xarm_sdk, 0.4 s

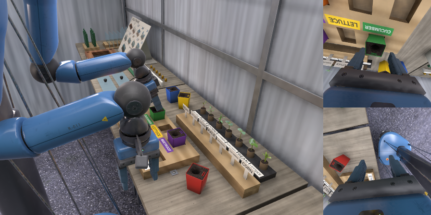R 259 -222 1002, 0 0 -100, -98 -17 0, 67. L 397 233 951, 33 5 -94, -17 99 0, 67. Base. Camera 218 -656 1457, 20 84 -50, 97 -23 -1
right.set_servo_cartesian([259.2, -222.5, 1002.0, -179.9, -0.2, -80.0])
right.set_gripper_position(602)
left.set_servo_cartesian([397.4, 232.6, 951.1, -179.8, 19.3, -170.3])
left.set_gripper_position(610)
base.move(0.0, 0.0, 0.0)

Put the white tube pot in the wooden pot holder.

right.set_servo_cartesian([259.7, -222.1, 1002.3, -179.9, -0.2, -80.0])
left.set_servo_cartesian([392.7, 317.1, 955.2, -179.9, 13.0, -170.4])
base.move(-0.2, 0.0, 0.0)
